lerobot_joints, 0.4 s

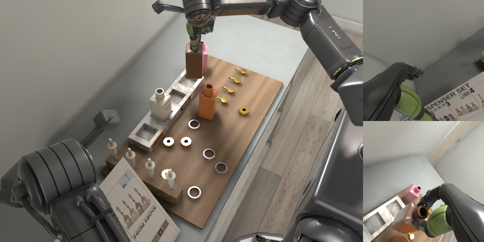R joints 106 37 -91 86 67 -115 107, 546 -279 270, -1 0 -100, 37 -93 -1, 20, tips 15 29 124, 24 66 126, 7 64 125, -10 43 56, -22 42 50. L joints -12 126 35 94 112 -70 25, 467 355 411, 0 0 -100, -100 0 0, 96, tips 15 12 123, 21 -106 124, 4 -106 125, -13 -107 122, -28 -104 102. Torso joints 440. Base. Camera 158 455 920, 32 -54 -78, -86 -51 -1
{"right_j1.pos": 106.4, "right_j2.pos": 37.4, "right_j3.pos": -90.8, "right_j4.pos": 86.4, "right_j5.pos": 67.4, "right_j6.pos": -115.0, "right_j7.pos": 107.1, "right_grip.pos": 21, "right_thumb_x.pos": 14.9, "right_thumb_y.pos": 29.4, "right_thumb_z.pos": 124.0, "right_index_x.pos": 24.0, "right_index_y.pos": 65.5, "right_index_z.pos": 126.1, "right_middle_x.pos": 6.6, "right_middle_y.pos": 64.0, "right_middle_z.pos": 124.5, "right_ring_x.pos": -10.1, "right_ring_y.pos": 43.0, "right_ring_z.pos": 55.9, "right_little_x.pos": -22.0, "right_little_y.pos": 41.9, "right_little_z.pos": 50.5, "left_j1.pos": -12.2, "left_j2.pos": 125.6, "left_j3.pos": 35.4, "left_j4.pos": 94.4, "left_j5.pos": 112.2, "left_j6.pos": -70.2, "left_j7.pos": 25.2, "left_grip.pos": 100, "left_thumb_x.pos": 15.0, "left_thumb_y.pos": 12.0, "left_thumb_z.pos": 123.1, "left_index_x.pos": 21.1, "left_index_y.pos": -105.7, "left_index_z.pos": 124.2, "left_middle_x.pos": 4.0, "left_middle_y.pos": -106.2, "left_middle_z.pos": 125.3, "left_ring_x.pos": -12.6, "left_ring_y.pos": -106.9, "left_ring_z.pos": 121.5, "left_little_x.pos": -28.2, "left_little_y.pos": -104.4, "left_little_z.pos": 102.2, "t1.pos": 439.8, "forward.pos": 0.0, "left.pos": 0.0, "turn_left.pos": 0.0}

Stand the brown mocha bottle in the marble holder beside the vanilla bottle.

{"right_j1.pos": 109.2, "right_j2.pos": 18.8, "right_j3.pos": -108.2, "right_j4.pos": 61.5, "right_j5.pos": 80.2, "right_j6.pos": -109.5, "right_j7.pos": 120.2, "right_grip.pos": 6, "right_thumb_x.pos": 16.9, "right_thumb_y.pos": 45.2, "right_thumb_z.pos": 119.1, "right_index_x.pos": 22.3, "right_index_y.pos": 55.0, "right_index_z.pos": 123.2, "right_middle_x.pos": 6.3, "right_middle_y.pos": 58.9, "right_middle_z.pos": 122.4, "right_ring_x.pos": -10.4, "right_ring_y.pos": 42.4, "right_ring_z.pos": 56.2, "right_little_x.pos": -21.6, "right_little_y.pos": 41.9, "right_little_z.pos": 50.4, "left_j1.pos": -12.0, "left_j2.pos": 125.6, "left_j3.pos": 35.3, "left_j4.pos": 94.6, "left_j5.pos": 112.2, "left_j6.pos": -70.2, "left_j7.pos": 25.3, "left_grip.pos": 100, "left_thumb_x.pos": 15.0, "left_thumb_y.pos": 11.9, "left_thumb_z.pos": 123.1, "left_index_x.pos": 21.1, "left_index_y.pos": -105.6, "left_index_z.pos": 124.2, "left_middle_x.pos": 4.0, "left_middle_y.pos": -106.2, "left_middle_z.pos": 125.3, "left_ring_x.pos": -12.6, "left_ring_y.pos": -106.9, "left_ring_z.pos": 121.5, "left_little_x.pos": -28.2, "left_little_y.pos": -104.3, "left_little_z.pos": 102.2, "t1.pos": 440.1, "forward.pos": 0.0, "left.pos": 0.1, "turn_left.pos": 0.0}
